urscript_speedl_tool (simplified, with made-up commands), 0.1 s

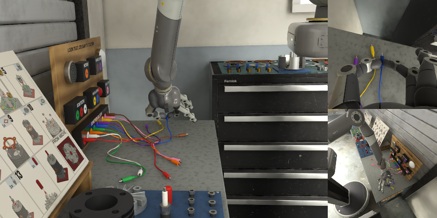R 1 371 1357, 6 75 66, 99 -12 5, 2, tips 0 -14 159, 30 97 175, 0 11 162, -30 100 175. Base. Camera 411, -1 24 97, 100 3 0

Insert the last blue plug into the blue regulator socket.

speedl(in_tool([0.013, 0.003, -0.015, 0.00, 0.00, 0.00]), a=5)
rq_move(255)
set_thumb([0.000, 0.000, 0.000])
set_index([0.000, 0.000, 0.000])
set_middle([0.000, 0.000, 0.000])
set_ring([0.000, 0.000, 0.000])
set_base([0.000, 0.000, 0.00])
